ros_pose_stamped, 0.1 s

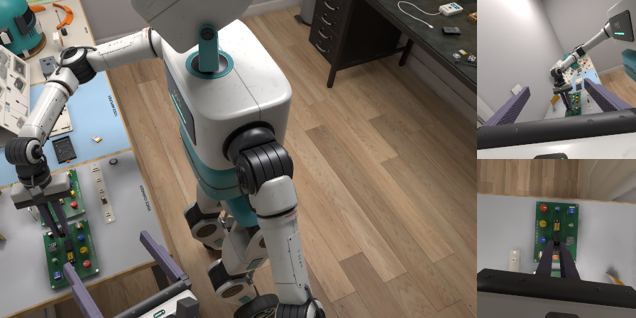R 509 -5 853, 2 28 -96, 100 -8 0, 15. L 368 291 1171, 29 -95 -7, -91 -26 -32, 128. Base. Camera 294 647 1814, -26 -57 -78, -92 40 2
right_pose: {position: {x: 0.5094, y: -0.0049, z: 0.8534}, orientation: {x: -0.729, y: -0.670, z: -0.105, w: 0.097}}
right_gripper: {position: 0.0148}
left_pose: {position: {x: 0.3680, y: 0.2913, z: 1.1712}, orientation: {x: 0.510, y: -0.524, z: 0.606, w: 0.313}}
left_gripper: {position: 0.1280}
base: {forward: 0.0000, left: 0.0000, turn_left: 0.000}

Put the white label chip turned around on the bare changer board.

right_pose: {position: {x: 0.5092, y: 0.0116, z: 0.8344}, orientation: {x: -0.699, y: -0.701, z: -0.100, w: 0.101}}
right_gripper: {position: 0.0000}
left_pose: {position: {x: 0.3679, y: 0.2912, z: 1.1712}, orientation: {x: 0.511, y: -0.524, z: 0.606, w: 0.312}}
